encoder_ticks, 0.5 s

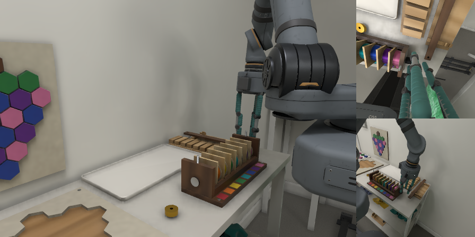R joints -43 98 24 118 -8 49 -129, 357 -122 72, 0 11 -99, 84 -55 -6, 40. Torso joints 745. Base. Camera 53 609 308, 61 -76 -23, -78 -63 0
1556,3167,2325,3395,1961,2610,582,40,745,0,0,2048

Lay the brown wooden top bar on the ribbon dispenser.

1594,3063,2352,3283,1926,2678,1135,40,745,0,0,2048
